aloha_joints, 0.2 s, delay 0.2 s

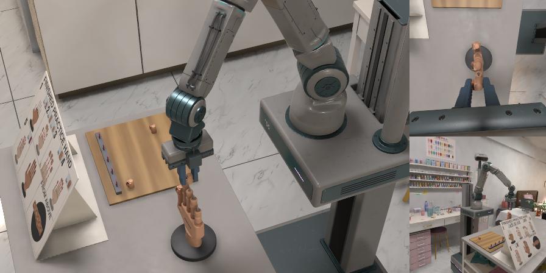R joints 15 22 38 118 -19 45 120, 467 123 251, 1 0 -100, -100 -8 -1, 20. Torso joints 604. Base. Camera 796 1143 1470, -24 -66 -71, -93 35 -1
[0.265, 0.391, 0.663, 2.061, -0.335, 0.789, 2.086, 0.18, 0.604, 0.000, 0.000, 0.000]

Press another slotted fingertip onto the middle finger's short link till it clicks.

[0.232, 0.423, 0.631, 2.080, -0.379, 0.740, 2.117, 0.10, 0.604, 0.000, 0.000, 0.000]
